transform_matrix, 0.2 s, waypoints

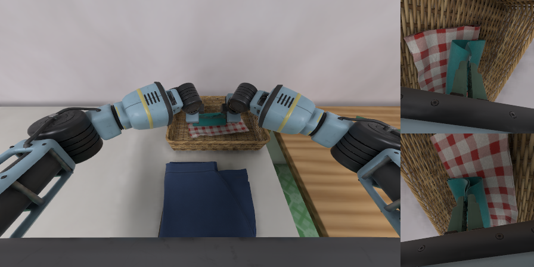R 682 -121 93, 52 9 -85, -85 -1 -53, 4. L 678 22 97, 53 -7 -85, 85 0 53, 4. Base. Head 0 50. Camera 192 0 544, 64 0 -77, 0 -100 0
right matrix: 0.054 -0.850 0.523 0.682 -0.996 -0.006 0.092 -0.121 -0.075 -0.526 -0.847 0.093; gripper: 0.004
left matrix: 0.035 0.848 0.529 0.678 0.997 0.004 -0.072 0.022 -0.063 0.530 -0.845 0.097; gripper: 0.004
base: 0.000 0.000 0.000
head: -0.002 0.872

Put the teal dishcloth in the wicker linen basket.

right matrix: 0.053 -0.855 0.516 0.671 -0.996 -0.006 0.092 -0.121 -0.075 -0.519 -0.852 0.083
left matrix: 0.035 0.852 0.523 0.667 0.997 0.004 -0.072 0.022 -0.063 0.524 -0.849 0.087; gripper: 0.000
